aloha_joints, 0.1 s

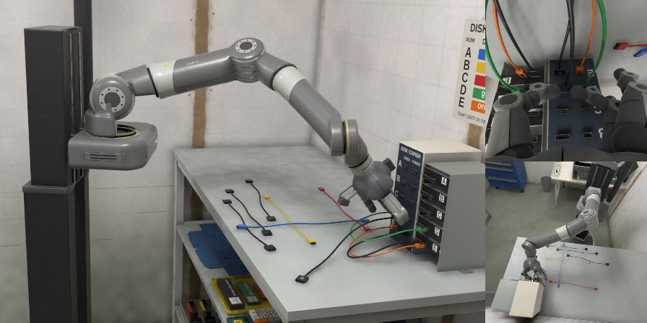R joints -11 70 -59 79 86 75 160, 831 -175 93, 60 24 -76, -27 96 10, 16, tips 0 -22 158, 30 94 176, 0 18 160, -30 95 177. Torso joints 773. Base. Camera 432 -1663 613, 0 97 -26, 100 2 5
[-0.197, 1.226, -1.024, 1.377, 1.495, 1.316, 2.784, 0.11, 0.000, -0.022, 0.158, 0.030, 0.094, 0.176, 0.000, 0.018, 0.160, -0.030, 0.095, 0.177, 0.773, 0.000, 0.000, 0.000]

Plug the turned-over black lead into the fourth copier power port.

[-0.193, 1.231, -1.030, 1.359, 1.474, 1.319, 2.790, 0.01, 0.000, -0.012, 0.153, 0.030, 0.094, 0.176, 0.000, 0.004, 0.153, -0.030, 0.095, 0.177, 0.773, 0.000, 0.000, 0.000]
